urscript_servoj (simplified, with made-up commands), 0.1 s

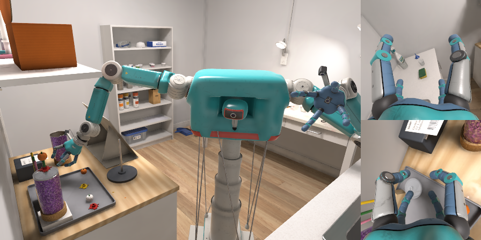R joints 55 105 -117 93 20 -32 -43, 249 -810 103, 25 -67 -70, -25 66 -71, 56, tips 0 -37 123, 32 0 123, 0 33 123, -33 0 123. L joints 41 51 -8 132 -130 56 -41, 492 177 489, 79 -61 -7, -55 -76 34, 126, tips 0 73 123, 73 0 123, 0 -73 123, -73 0 123. Torso joints 471. Base. Camera 1153 -107 674, -93 -13 -34, -14 99 1
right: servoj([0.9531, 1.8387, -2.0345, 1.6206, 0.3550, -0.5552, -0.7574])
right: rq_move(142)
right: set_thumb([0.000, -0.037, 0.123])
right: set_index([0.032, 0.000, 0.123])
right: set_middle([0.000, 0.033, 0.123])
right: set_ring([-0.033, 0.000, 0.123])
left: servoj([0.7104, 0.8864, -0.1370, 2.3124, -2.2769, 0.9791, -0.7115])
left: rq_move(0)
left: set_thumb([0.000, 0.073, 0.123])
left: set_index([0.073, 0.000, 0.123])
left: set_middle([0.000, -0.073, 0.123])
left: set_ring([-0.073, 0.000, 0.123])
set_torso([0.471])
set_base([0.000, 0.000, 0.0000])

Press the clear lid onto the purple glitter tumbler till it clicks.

right: servoj([0.9758, 1.7251, -2.0864, 1.5288, 0.1928, -0.4950, -0.6500])
right: rq_move(145)
right: set_thumb([0.000, -0.034, 0.123])
right: set_index([0.033, 0.000, 0.124])
right: set_middle([0.000, 0.034, 0.123])
right: set_ring([-0.033, 0.000, 0.124])
left: servoj([0.7096, 0.8864, -0.1367, 2.3123, -2.2770, 0.9782, -0.7120])
set_base([0.000, 0.000, -0.0003])
